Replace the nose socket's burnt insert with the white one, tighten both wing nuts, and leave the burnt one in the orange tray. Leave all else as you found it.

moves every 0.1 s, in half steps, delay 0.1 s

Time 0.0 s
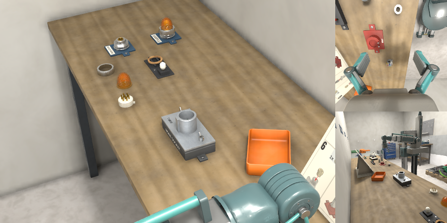C535 R533703399500600500407500462096e510649389

hold
B505500500
B516500500
B531500500
B544500501
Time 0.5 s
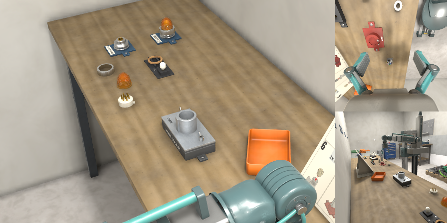C535 R529703407500600500407500462096e507649395

B553500501
B556499500
B554499500
B547500501
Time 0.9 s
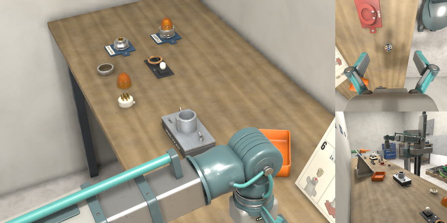C535 R520703430500600500408500462096e498649418

B535500501
B520500500
hold
hold
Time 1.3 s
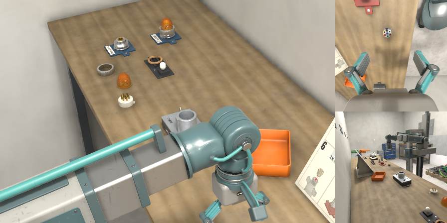C535 R517703437500600500408500462096e494649428

hold
hold
hold
hold
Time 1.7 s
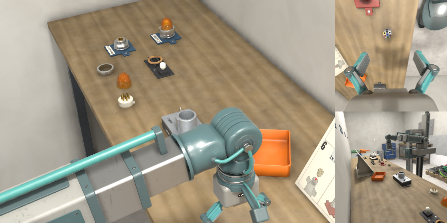C535 R517703437500600500408500462096e494649427

R495500527500520500460
R489500559500542500460
R485502596500564500460
R480502619500578500460
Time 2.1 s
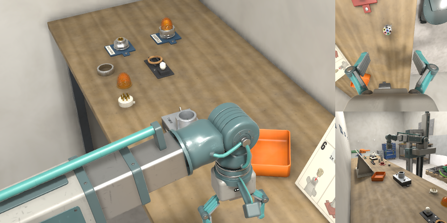C535 R515703447500600500401500485079e493649434

R478502632500584500460
R476502639500586500460
R474502640500584500461
R475502642502582499500
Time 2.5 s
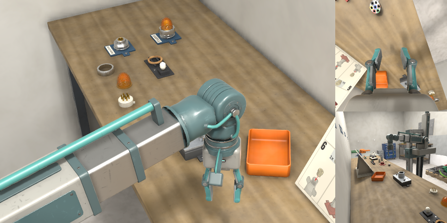C535 R512703467500600499404500528029e491649453

R474504640502582499500
R476504639502580499500
R476504639503580501500
R477504641503580501500
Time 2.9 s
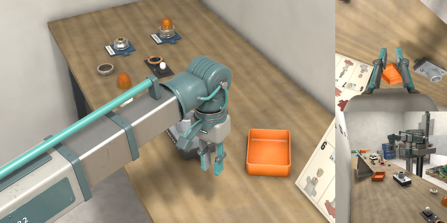C535 R508704490500600499426501567020e489649474

R477506641503580501500
R475506642500580500500
R474508640500582500500
R474508640500582500500
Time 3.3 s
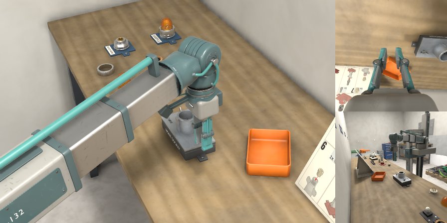C535 R504705514500600499464501593020e487650496

R474508640502584499500
R476508639502588499500
R476510639502592499500
R476514639503596501500
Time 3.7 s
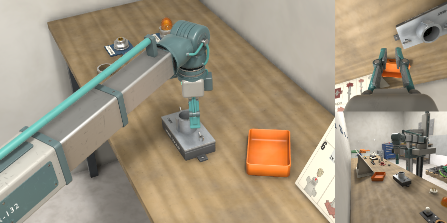C535 R500706537500600499513500599020e485651517

R476516639503602501500
R476520639500610500500
R477524635500622500500
R478530626500624500500
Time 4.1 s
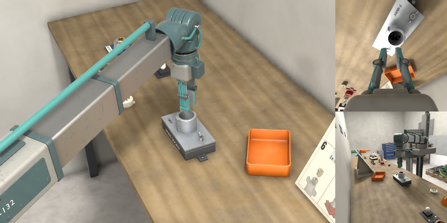C535 R496709560500600499568500574020e483654539

R482534601502596499500
R488538574502560499500
R492528543
hold
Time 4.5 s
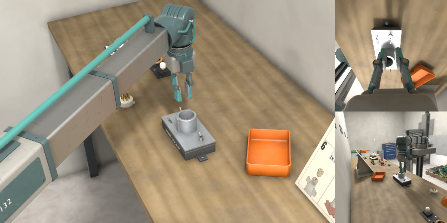C535 R494715574500600500592500538020e481659553

R498506505
hold
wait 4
R502498499
hold
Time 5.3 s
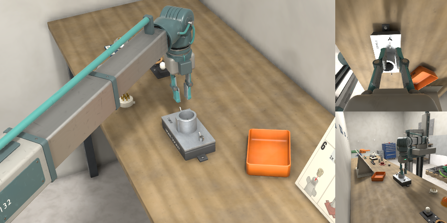C535 R494716575500600500593500537020e481659553

hold
hold
R496518501
R492534503
R491546503
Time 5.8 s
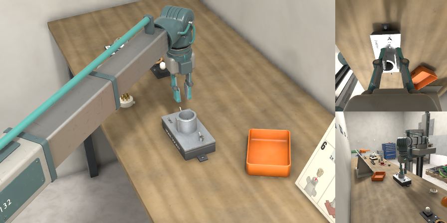C535 R494717575500600500593500537020e481661553

R494548502
R496544501
R498538501
R500524500
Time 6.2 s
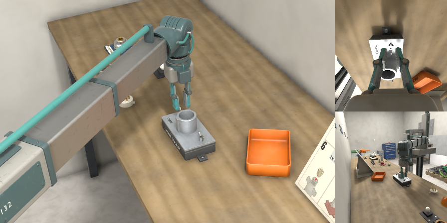C535 R492725575500600500593500537020e480668553

R500514500
hold
R500502500
hold
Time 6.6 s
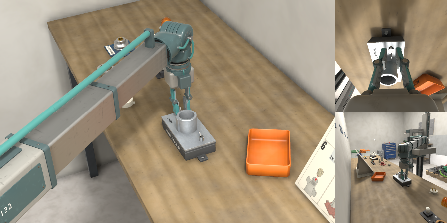C535 R492727575500600500593500537020e480669553

hold
R500500500500498500480
R501500502
R501500502500496500500
R501500502500488500500
R500500500500448500500
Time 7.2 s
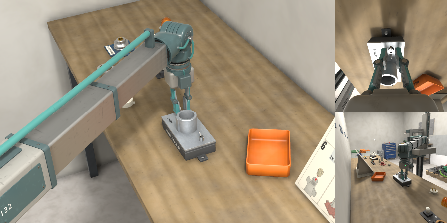C535 R492727576500600500592500540003e480669554

R500500500500404500500
R500500500500372500500
R500500500500358500500
R500500500500352500500
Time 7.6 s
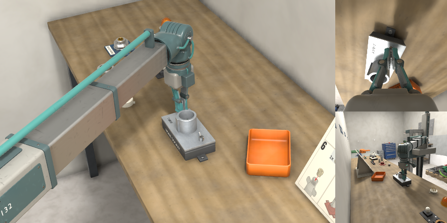C535 R492727576500600500560500580002e480669554

R500500500500350500500
R500500500500350500500
R500500500500350500500
R500500500500350500500
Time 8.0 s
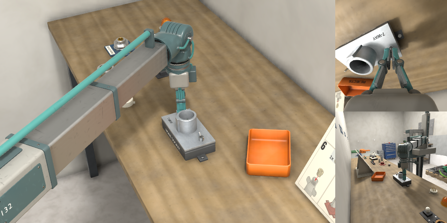C535 R492727576500600500480500598002e480669554

R500500500500348500500
R500500500500348500500
R500500500500350500500
R500500500500350500500
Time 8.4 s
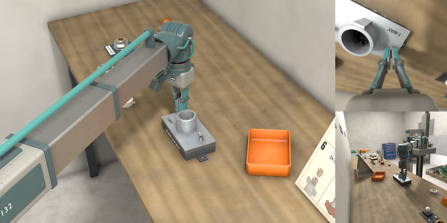C535 R492727576500600500412500548002e481669554

R500500500500350500500
R500500500500350500500
R500500500500350500500
R500500500500350500500
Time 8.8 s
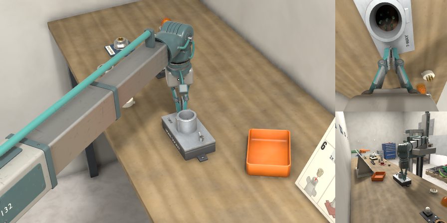C535 R493727576500600500410500456002e481669554

R500500500500348500500
R500500500500348500500
R500500500502350499500
R500500500502350499500
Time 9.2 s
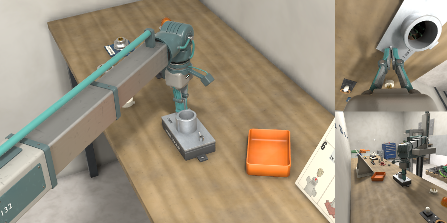C535 R493727576500600500465500406002e481669554

R500500500500350500500
R500500500500350500500
R500500500500358500500
R500500500500396500500
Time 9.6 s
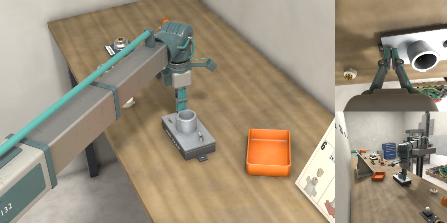C535 R493727576500600500556500417002e481669554

hold
hold
hold
hold
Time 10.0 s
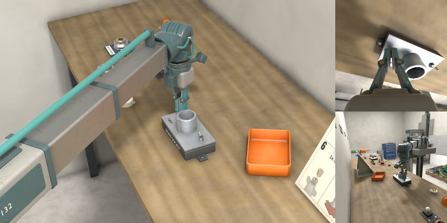C535 R493727576500600500575500433002e481669554

hold
R500500500500500500514
hold
hold
R500498500500510500500
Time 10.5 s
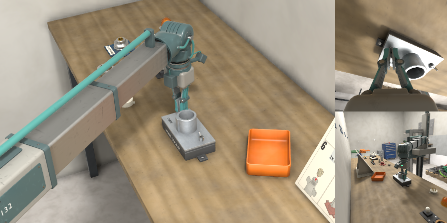C535 R493727576500600500575500434019e481669554

R500488500500552500500
R500478500500600500500
R500478500500634500500
R500486500500650500500
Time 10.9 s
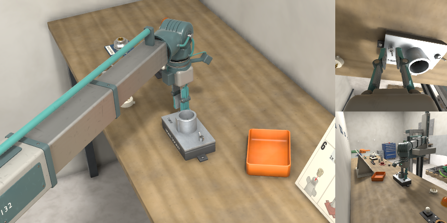C535 R493724576500600500529500404020e481667554

R500494500500654500500
R500498500500656500500
R500500500500656500500
R500500500500658500500
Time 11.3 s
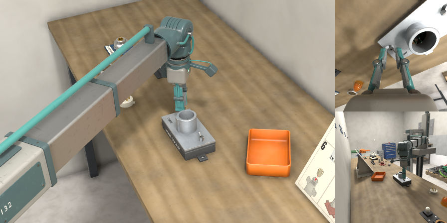C535 R492724576500600500454500411020e481666554

R500500500500658500500
R500500500500658500500
R500500500500656500500
R500500500500656500500
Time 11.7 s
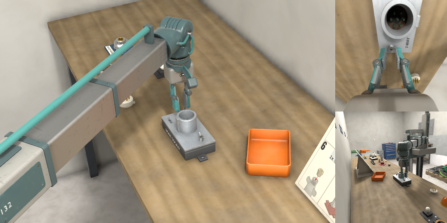C535 R493724576500600500402500481020e480666554

R500500500500658500500
R500500500500658500500
R500500500500658500500
R500500500500656500500
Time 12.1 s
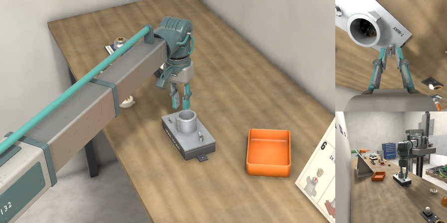C535 R493724576500600500432500573020e480666554

R500500500500656500500
R500500500500656500500
R500500500500658500500
R500500500500658500500
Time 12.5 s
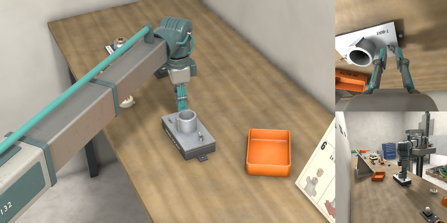C535 R493724576500600500515500599020e480666554

R500500500500658500500
R500500500500658500500
R500500500500656500500
R500500500502656499500
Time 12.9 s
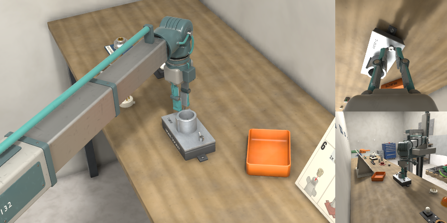C535 R492724576500600500586500550020e480666554

R500500500502656499500
R500502500500650500500
R500512500500608500500
R500522500500560500500
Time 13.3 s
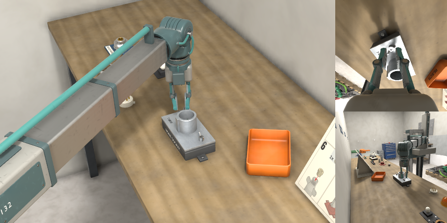C535 R493725576500600500597500477020e480667554

R500520500
R500512500
hold
hold
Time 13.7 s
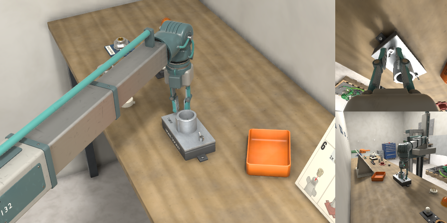C535 R493727576500600500596500472020e480669554

hold
R500500500500498500480
hold
R500500500500496500500
R500500500500488500500
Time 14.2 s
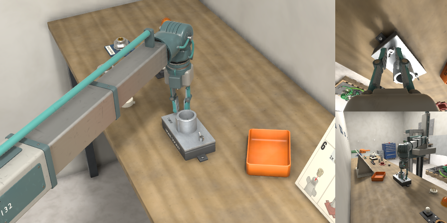C535 R492727576500600500596500473011e480669554

R500500500500446500500
R500500500500400500500
R500500500500366500500
R500500500500352500500
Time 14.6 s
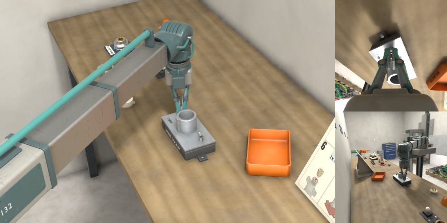C535 R492727576500600500596500527002e480669554

R500500500500346500500
R500500500500344500500
R500500500500342500500
R500500500500342500500
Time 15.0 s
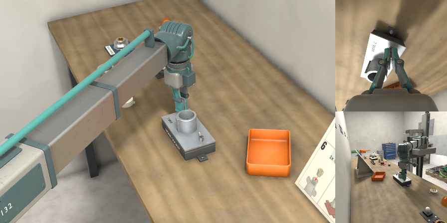C535 R492727576500600500549500587002e480669554

R500500500500342500500
R500500500500344500500
R500500500500344500500
R500500500500344500500
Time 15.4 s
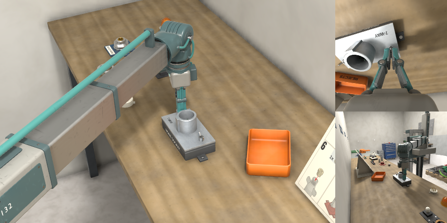C535 R492727576500600500463500593002e480669554

R500500500500342500500
R500500500500342500500
R500500500500342500500
R500500500500344500500
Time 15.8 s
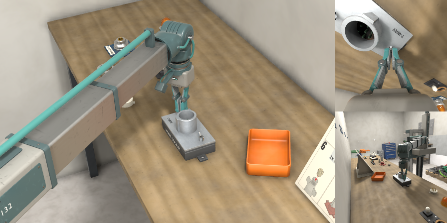C535 R492727576500600500402500518002e481669554

R500500500500344500500
R500500500500344500500
R500500500500342500500
R500500500500342500500
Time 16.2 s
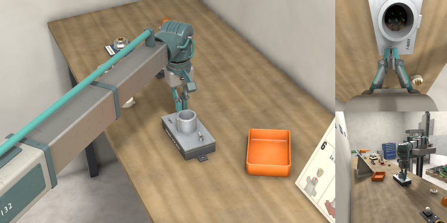C535 R493727576500600500417500444002e481669554

R500500500500342500500
R500500500500344500500
R500500500500344500500
R500502500500344500500
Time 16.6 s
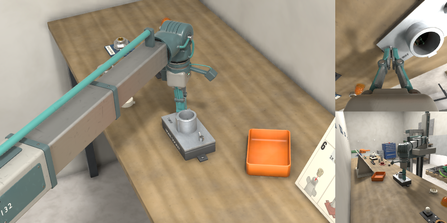C535 R493727576500600500503500400002e480669554

R500502500500342500500
R500502500500350500500
R500502500500392500500
R500502500500440500500
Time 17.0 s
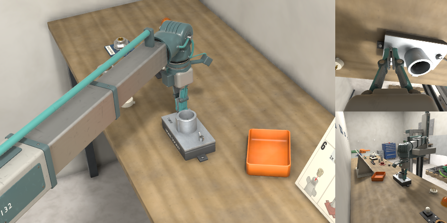C535 R492727576500600500568500427002e480669554

hold
hold
hold
hold
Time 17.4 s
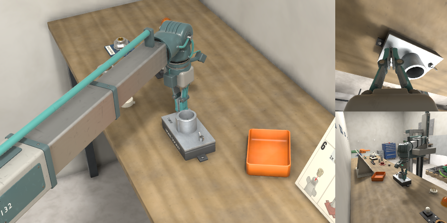C535 R492727576500600500575500434002e480669554

R500502500500502500514
hold
hold
R500500500500510500500
R500486500500552500500
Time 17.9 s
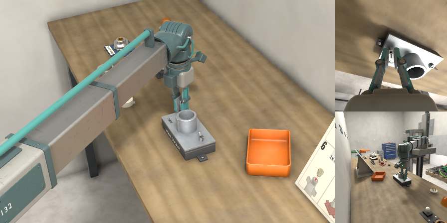C535 R492727576500600500573500431020e480669554

R500476500500600500500
R500478500500634500500
R500486500500650500500
R500494500500654500500
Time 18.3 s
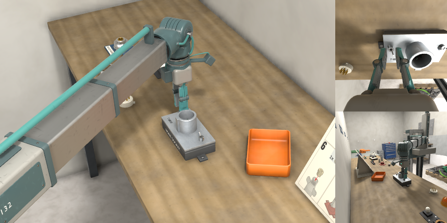C535 R492724576500600500508500400020e480666554

R500498500500656500500
R500500500500658500500
R500500500500658500500
R500500500500658500500
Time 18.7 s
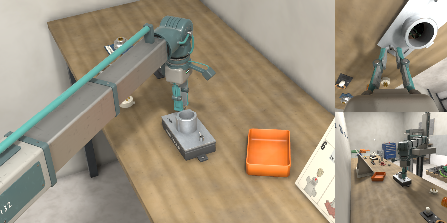C535 R492723576500600500427500432020e480666554

R500500500500658500500
R500500500500656500500
R500500500500656500500
R500500500500656500500
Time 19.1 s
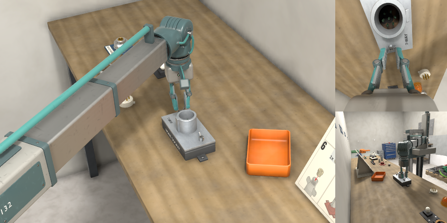C535 R492723576500600500400500503020e480666554

R500500500500658500500
R500500500500658500500
R500500500500658500500
R500500500500658500500
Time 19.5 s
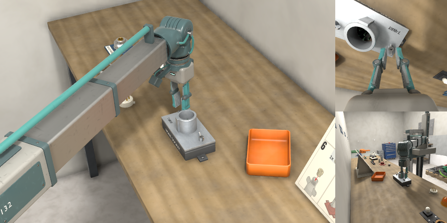C535 R492723576500600500450500587020e480666554

R500500500500656500500
R500500500500656500500
R500500500500656500500
R500500500500658500500
